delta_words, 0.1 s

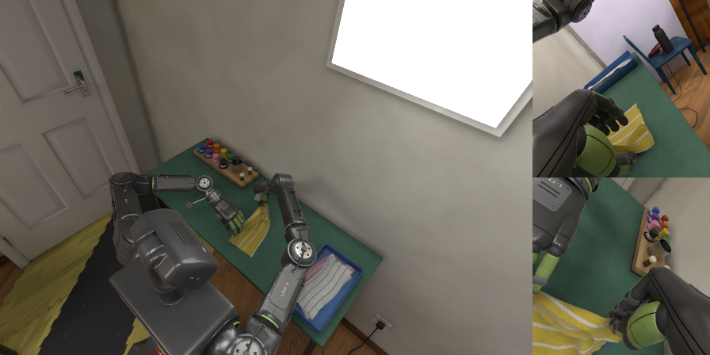R 22 976 788, 3 100 -3, -65 4 76, 0, tips 15 35 123, 21 46 124, 5 46 125, -13 47 122, -28 49 109. L -94 1025 677, 27 94 -22, -71 35 61, 37, tips 14 -21 124, 22 -73 126, 3 -73 126, -13 -73 121, -27 -74 109. Base. Camera 1076, 3 72 69, 100 -5 0

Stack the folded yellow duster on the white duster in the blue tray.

R right 0t503519493i499489495m500495497r500500500l501500500 L down 5 away 2 tipnear 1 tipright 2 close 2t501499501i499501500m500500500r500500500l500500500 B500500500
